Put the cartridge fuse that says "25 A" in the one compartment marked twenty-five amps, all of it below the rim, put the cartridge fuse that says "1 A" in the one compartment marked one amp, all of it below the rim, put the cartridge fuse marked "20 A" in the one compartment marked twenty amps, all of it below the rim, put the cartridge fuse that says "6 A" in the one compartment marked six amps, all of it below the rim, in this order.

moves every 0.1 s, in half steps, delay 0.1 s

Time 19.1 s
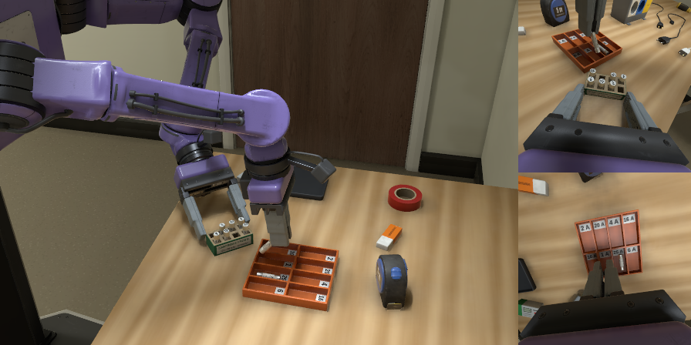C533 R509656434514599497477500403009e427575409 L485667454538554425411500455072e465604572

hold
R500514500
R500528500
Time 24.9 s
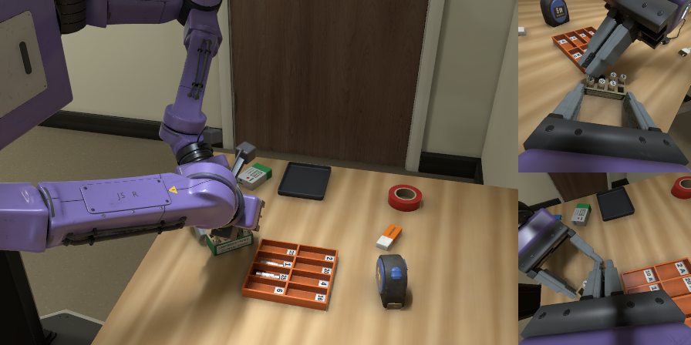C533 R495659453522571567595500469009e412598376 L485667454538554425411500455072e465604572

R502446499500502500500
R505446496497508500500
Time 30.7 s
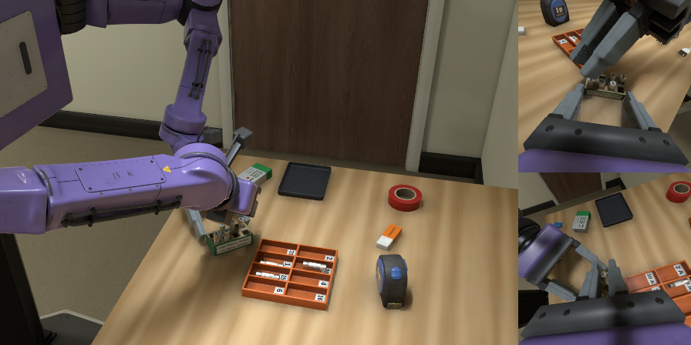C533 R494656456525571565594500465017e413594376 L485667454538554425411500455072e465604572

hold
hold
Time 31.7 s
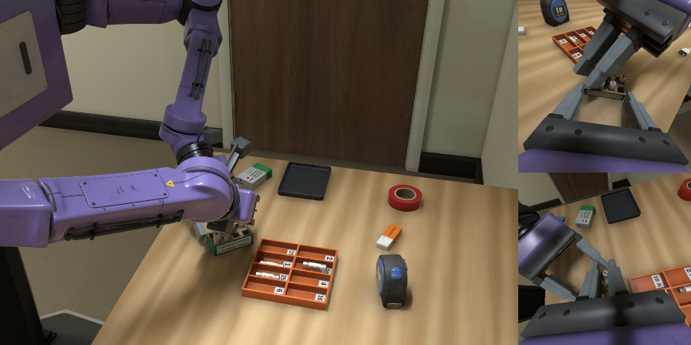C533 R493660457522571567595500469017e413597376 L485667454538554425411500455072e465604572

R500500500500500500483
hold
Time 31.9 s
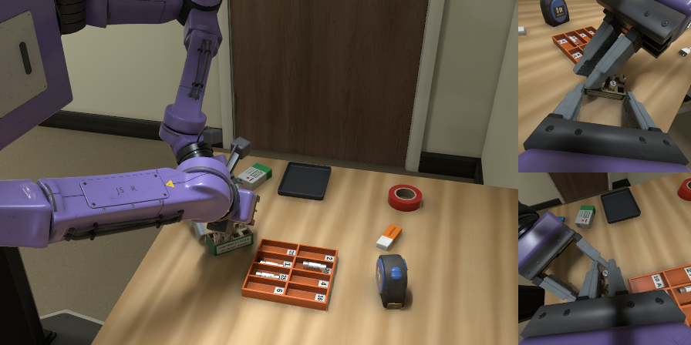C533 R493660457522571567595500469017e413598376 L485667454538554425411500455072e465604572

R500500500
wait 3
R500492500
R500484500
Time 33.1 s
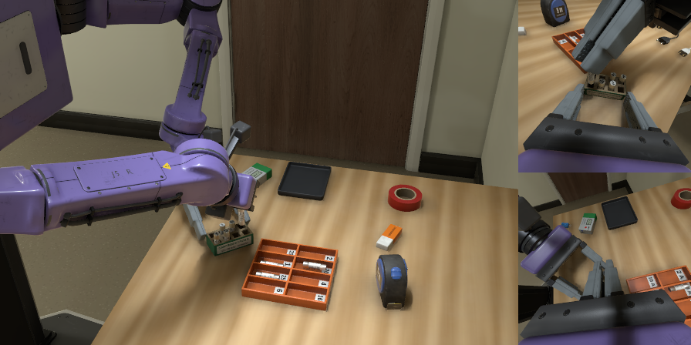C533 R493652457522571567595500468009e412593375 L485667454538554425411500454072e465604572

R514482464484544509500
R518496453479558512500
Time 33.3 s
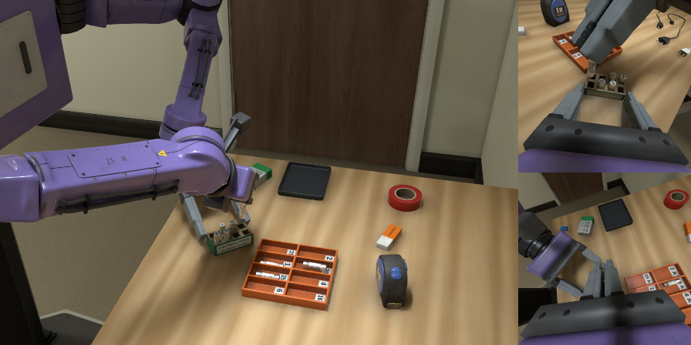C533 R493649455526573563593500462009e412588375 L485667454538554425411500455072e465604572

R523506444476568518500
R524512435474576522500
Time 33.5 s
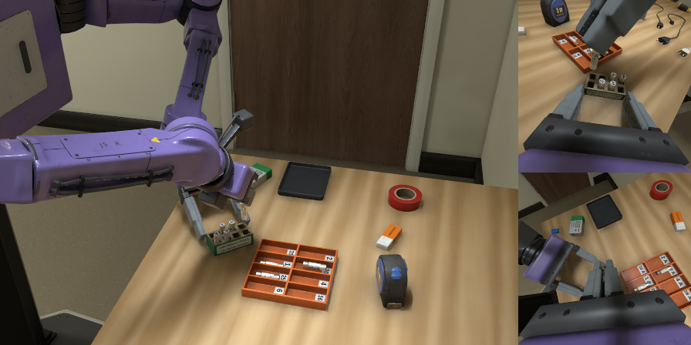C533 R495648452532577555586501449009e411582375 L485667454538554425411500454072e465604572

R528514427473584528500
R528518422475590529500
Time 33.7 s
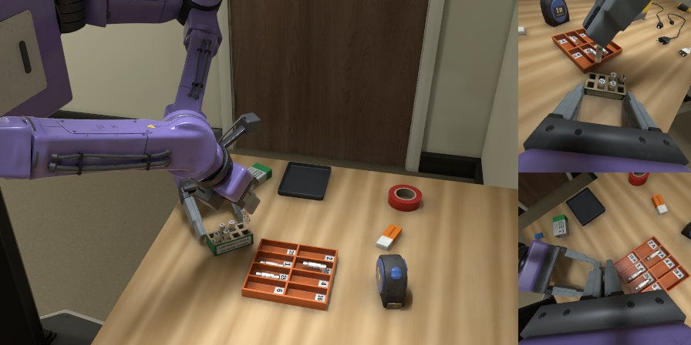C533 R497649447537582543574501433009e412575378 L485667454538554425411500455072e465604572

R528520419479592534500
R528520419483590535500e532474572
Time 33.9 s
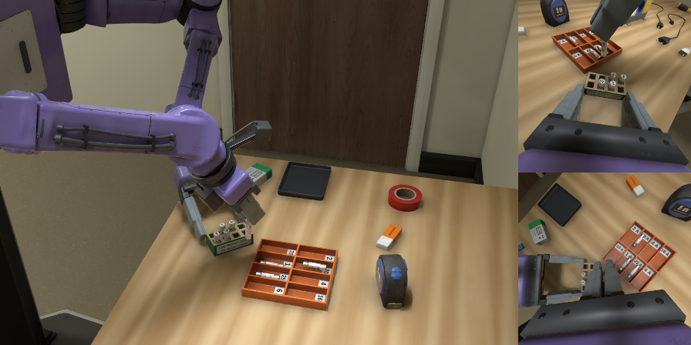C533 R499650441539588527556501417009e414569383 L485667454538554425411500455072e465604572

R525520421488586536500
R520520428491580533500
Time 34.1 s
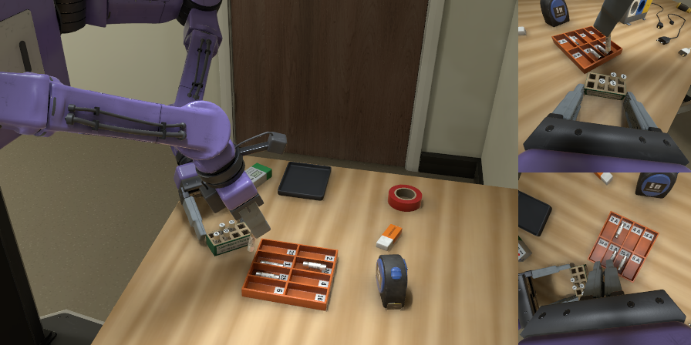C533 R501652434535593513533501406009e416566388 L485667454538554425411500455072e465604572

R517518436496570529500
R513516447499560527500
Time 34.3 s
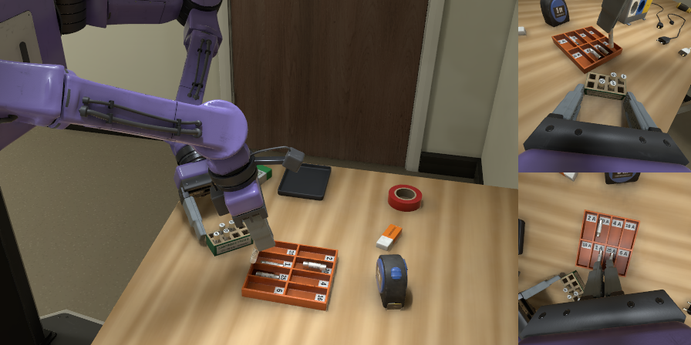C533 R503654428528596503510501401009e419567393 L485667454538554425411500455072e465604572

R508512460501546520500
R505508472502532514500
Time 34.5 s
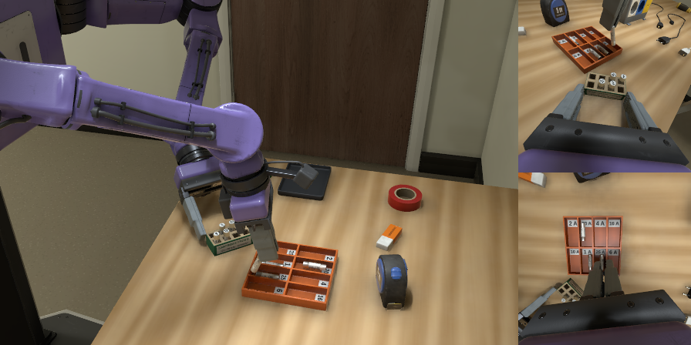C533 R505655423520598498492500400009e421569396 L485667454538554425411500455072e465604572

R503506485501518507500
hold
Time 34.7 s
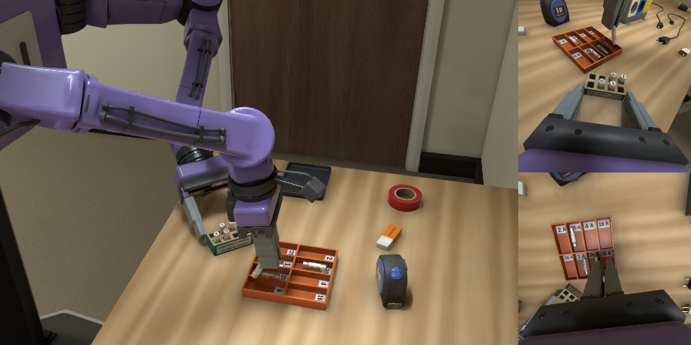C533 R505656420515599497481500402009e422571398 L485667454538554425411500455072e465604572

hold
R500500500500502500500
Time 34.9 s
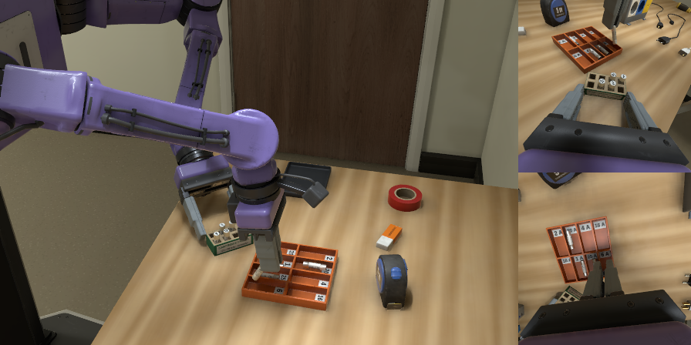C533 R505656419514599497477500403009e423572398 L485667454538554425411500455072e465604572

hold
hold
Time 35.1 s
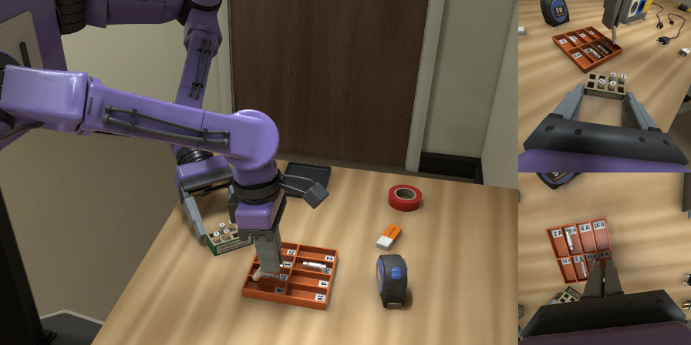C533 R505656419514599496477500403009e423572398 L485667454538554425411500455072e465604572

hold
R497500500
R496500501
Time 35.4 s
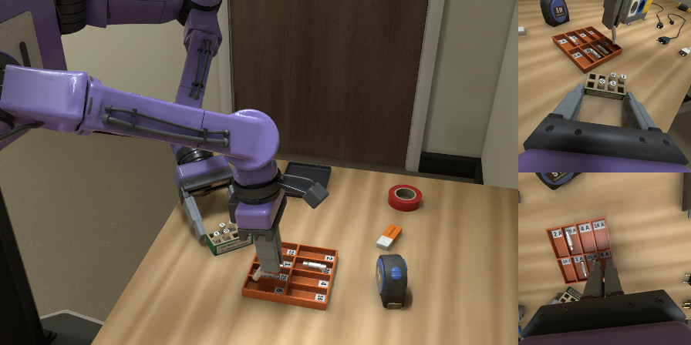C533 R505656419514599496476500403009e423572398 L485667454538554425411500455072e465604572

R493500501
R491500502
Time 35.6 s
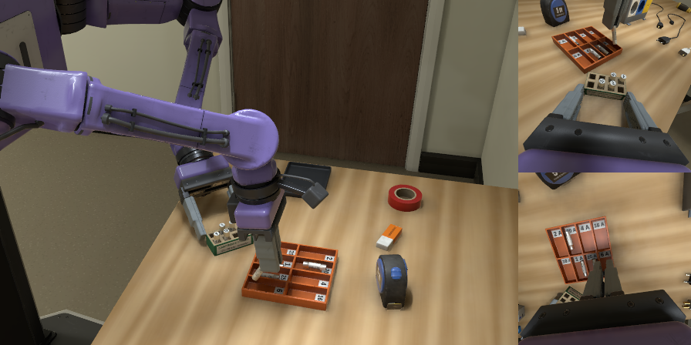C533 R505656420514599496477500403009e423572398 L485667454538554425411500455072e465604572

R492504499
R493510501
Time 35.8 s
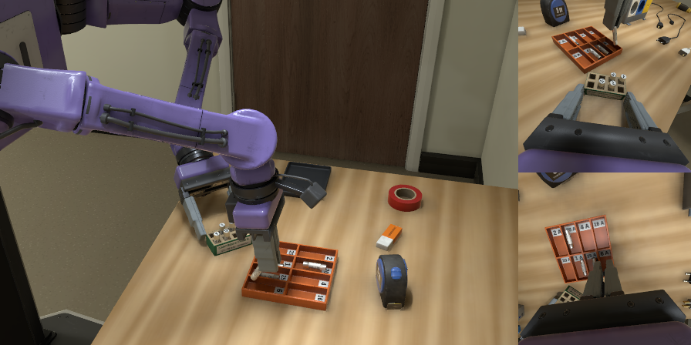C533 R505656420514599496477500403009e422571398 L485667454538554425411500455072e465604572

R494518500
R497522500
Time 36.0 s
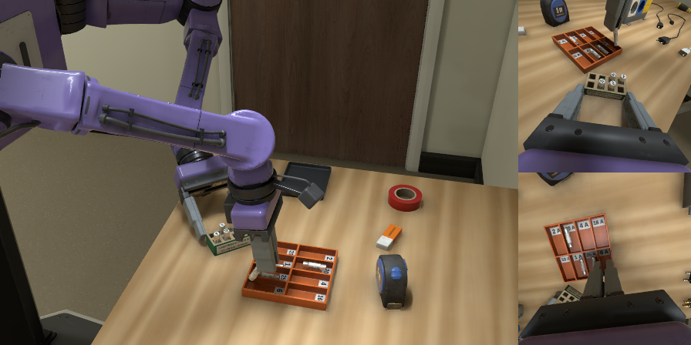C533 R504657420514599496477500403009e422571397 L485667454538554425411500455072e465604572

R499522498
R502520499
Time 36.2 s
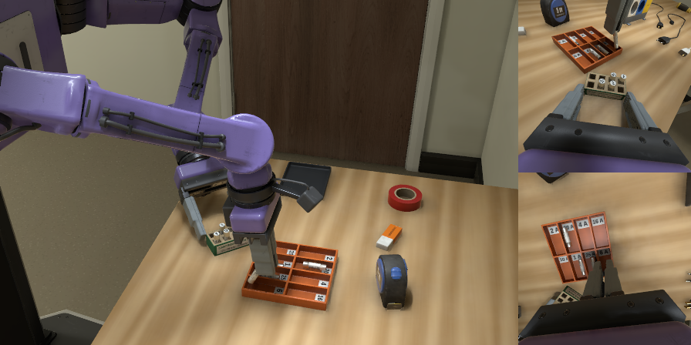C533 R504659420514599496477500403009e422572397 L485667454538554425411500455072e465604572

R512518498
R520516496
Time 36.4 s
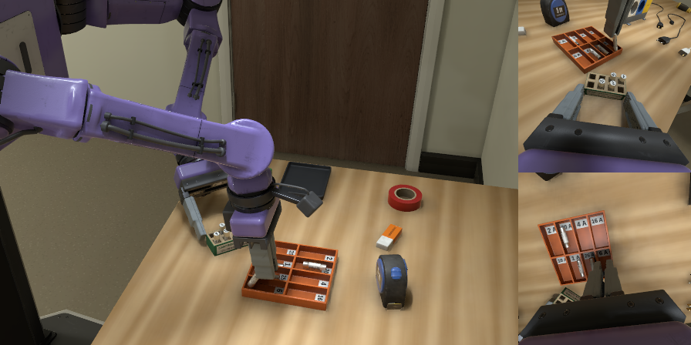C533 R504660420514599496477500403009e423573397 L485667454538554425411500455072e465604572

R525516495
R525520495
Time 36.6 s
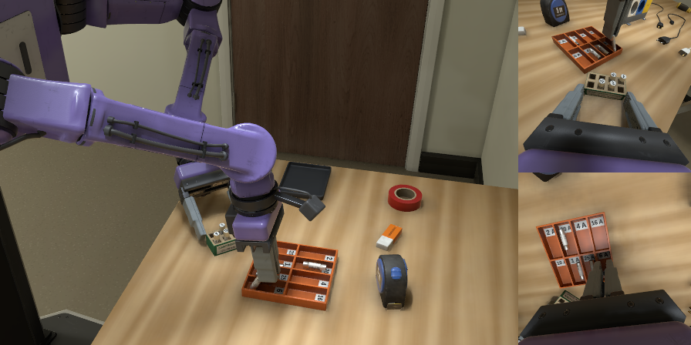C533 R505662419514599497476500403009e424575398 L485667454538554425411500455072e465604572

R522520495
R517520496500500500510
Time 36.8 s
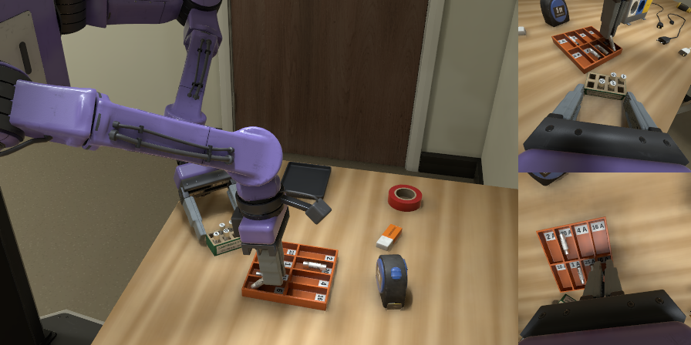C533 R507663419513599497477500403009e425577399 L485667454538554425411500455072e465604572

R510514497500500500508
R504506499
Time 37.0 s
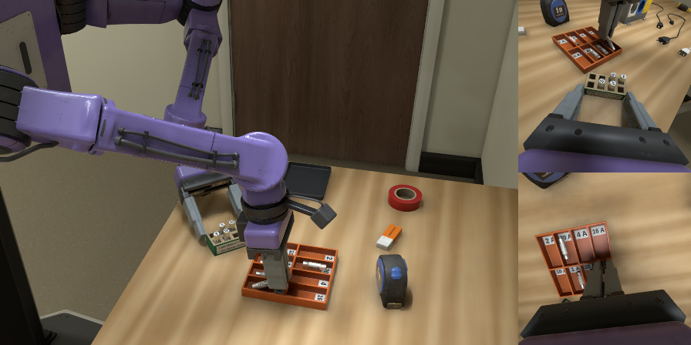C533 R509665419513599497477500403018e426579401 L485667454538554425411500455072e465604572

hold
hold
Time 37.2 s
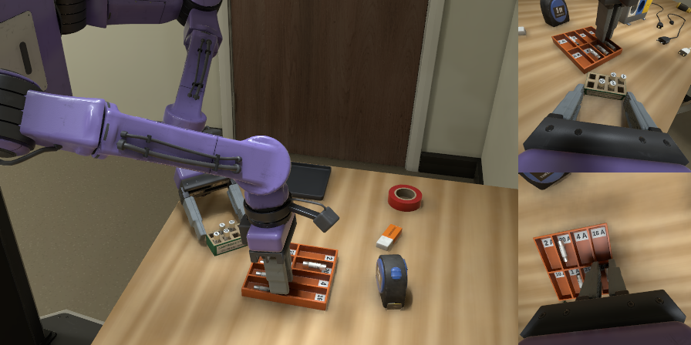C533 R509665418513599497476500403017e426580401 L485667454538554425411500455072e465604572

R500500500
hold
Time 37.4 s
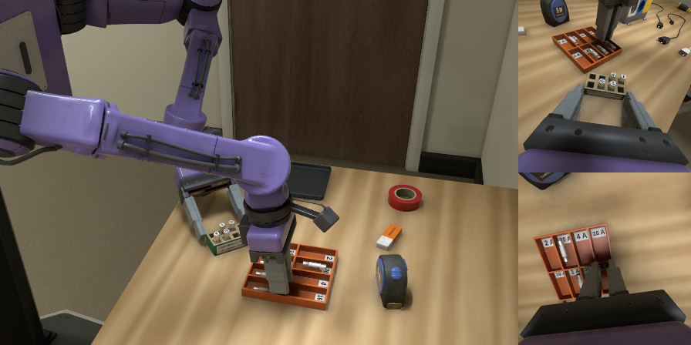C533 R509665418513599497476500403017e426580401 L485667454538554425411500455072e465604572

hold
R500492500 L500500500500500500522
